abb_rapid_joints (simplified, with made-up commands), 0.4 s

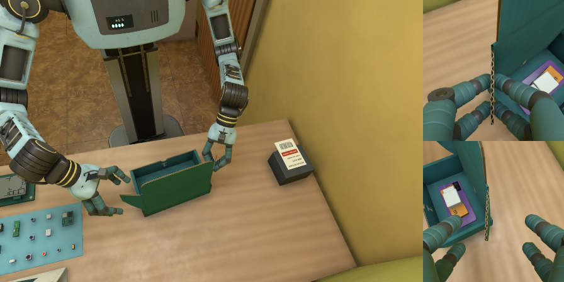R joints 17 35 -12 107 63 -84 51, 504 -187 207, 29 53 -80, 89 -45 2, 69, tips 18 -42 131, 19 43 131, -19 43 131, -19 -42 131. L joints 6 18 -19 116 29 -76 79, 496 102 166, 49 -40 -77, -62 -78 1, 0, tips 19 5 130, 19 -8 130, -19 -8 131, -19 5 131. Torso joints 756. Base. Camera 791 -126 915, -43 29 -86, 40 91 11
T_ROB_R: MoveAbsJ [17.0,34.6,-11.7,106.7,63.5,-84.1,50.9], v10, fine, tool0;
T_ROB_R: g_MoveTo 68.8;
T_ROB_R: Set_thumb [18.4,-42.3,131.3];
T_ROB_R: Set_index [18.6,42.7,130.6];
T_ROB_R: Set_middle [-18.6,43.2,131.1];
T_ROB_R: Set_ring [-18.6,-42.3,130.8];
T_ROB_L: MoveAbsJ [6.0,17.8,-18.7,115.8,28.9,-75.6,79.0], v10, fine, tool0;
T_ROB_L: g_MoveTo 0.0;
T_ROB_L: Set_thumb [18.7,4.7,130.4];
T_ROB_L: Set_index [18.6,-7.6,130.3];
T_ROB_L: Set_middle [-18.6,-7.5,131.1];
T_ROB_L: Set_ring [-18.6,4.8,130.6];
Set_torso [755.9];
Set_base [0.0,0.0,0.0];

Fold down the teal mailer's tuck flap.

T_ROB_R: MoveAbsJ [42.8,28.9,-26.9,86.8,59.7,-96.7,39.9], v300, fine, tool0;
T_ROB_R: g_MoveTo 69.7;
T_ROB_R: Set_index [18.6,43.0,130.6];
T_ROB_R: Set_middle [-18.6,42.8,131.2];
T_ROB_R: Set_ring [-18.6,-42.9,130.3];
T_ROB_L: MoveAbsJ [8.4,20.3,-17.3,112.6,37.9,-75.7,70.5], v40, fine, tool0;
T_ROB_L: Set_thumb [18.6,-20.5,114.1];
T_ROB_L: Set_index [18.6,27.2,103.5];
T_ROB_L: Set_middle [-18.6,30.5,102.1];
T_ROB_L: Set_ring [-18.6,-30.2,102.8];
Set_base [0.1,0.0,0.0];
